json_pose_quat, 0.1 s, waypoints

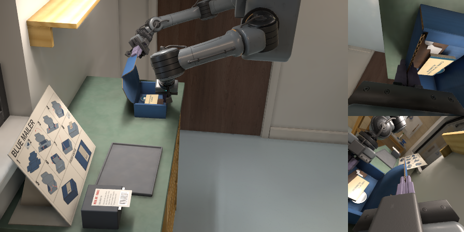R 537 -107 208, 3 100 -4, 56 2 83, 2. L 382 -29 42, 2 -50 -87, 100 4 0, 7. Base. Camera 223 1694 993, 6 -86 -51, -100 -9 3
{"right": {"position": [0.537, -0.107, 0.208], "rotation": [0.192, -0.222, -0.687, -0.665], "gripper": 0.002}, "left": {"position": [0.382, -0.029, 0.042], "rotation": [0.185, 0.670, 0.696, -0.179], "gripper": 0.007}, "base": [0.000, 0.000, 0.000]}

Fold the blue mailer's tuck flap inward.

{"right": {"position": [0.536, -0.108, 0.188], "rotation": [0.021, -0.058, -0.707, -0.705], "gripper": 0.000}, "left": {"rotation": [0.186, 0.670, 0.696, -0.179], "gripper": 0.000}, "base": [0.000, -0.001, 0.001]}
